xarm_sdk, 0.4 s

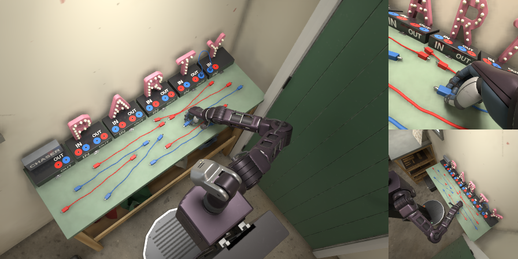R 446 -274 864, 7 34 -94, 100 1 8, 7, tips 12 27 104, 19 48 105, 4 45 104, -8 34 50, -17 33 45. Base. Camera -16 257 2285, 26 -34 -90, -62 -78 11
arm.set_servo_cartesian([446.2, -274.4, 863.8, 175.4, -19.7, 92.2])
arm.set_gripper_position(76)
arm.move_thumb(11.8, 26.7, 104.1)
arm.move_index(19.3, 47.7, 105.1)
arm.move_middle(4.2, 45.1, 104.2)
arm.move_ring(-8.2, 33.8, 50.5)
arm.move_little(-17.3, 33.2, 45.3)
base.move(0.0, 0.0, 0.0)

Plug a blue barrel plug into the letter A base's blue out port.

arm.set_servo_cartesian([445.6, -267.8, 885.8, 175.7, -16.9, 94.8])
arm.set_gripper_position(0)
arm.move_thumb(13.8, 41.7, 99.1)
arm.move_index(18.3, 38.8, 102.1)
arm.move_middle(5.1, 38.2, 101.3)
arm.move_ring(-8.1, 34.7, 47.4)
arm.move_little(-17.7, 34.3, 43.3)
base.move(0.0, -0.1, 0.0)
